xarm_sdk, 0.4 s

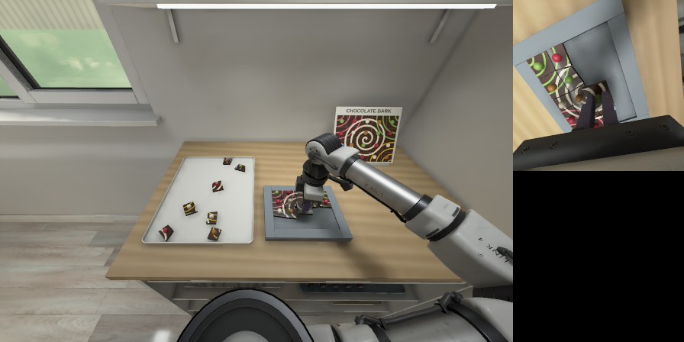R 570 -220 73, 0 0 -100, -95 31 0, 13. Base. Head -8 42. Camera 253 -12 534, 74 -10 -67, -14 -99 0
arm.set_servo_cartesian([569.8, -220.3, 73.3, 180.0, 0.0, -107.8])
arm.set_gripper_position(102)
base.move(0.0, 0.0, 0.0)
head.move(-8.1, 42.0)

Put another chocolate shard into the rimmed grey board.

arm.set_servo_cartesian([568.8, -221.2, 50.1, 180.0, 0.0, -107.9])
arm.set_gripper_position(65)
base.move(-0.2, 0.0, 0.0)
